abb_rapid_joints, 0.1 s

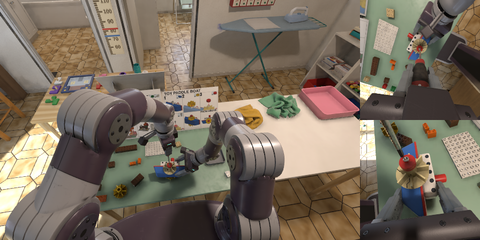R joints 6 36 71 67 88 42 7, 384 -75 70, 12 66 -74, 99 -17 1, 69. L joints -34 18 28 94 0 41 -45, 380 -28 282, -1 0 -100, -98 -20 1, 30. Torso joints 770. Base. Camera 18 -16 901, 63 -12 -77, -19 -98 0
T_ROB_R: MoveAbsJ [6.5,36.0,71.1,67.2,87.9,42.2,7.2], vmax, fine, tool0;
T_ROB_R: g_MoveTo 69.4;
T_ROB_L: MoveAbsJ [-34.0,17.6,28.2,94.0,0.5,40.7,-44.8], vmax, fine, tool0;
T_ROB_L: g_MoveTo 30.3;
Set_torso [769.6];
Set_base [0.0,0.0,0.0];

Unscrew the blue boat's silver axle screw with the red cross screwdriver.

T_ROB_R: MoveAbsJ [6.6,36.0,71.0,67.2,87.9,42.3,7.3], vmax, fine, tool0;
T_ROB_R: g_MoveTo 59.1;
T_ROB_L: MoveAbsJ [-34.4,17.5,28.4,94.1,-0.9,40.2,-71.9], vmax, fine, tool0;
T_ROB_L: g_MoveTo 20.7;
Set_base [-0.1,0.0,0.0];
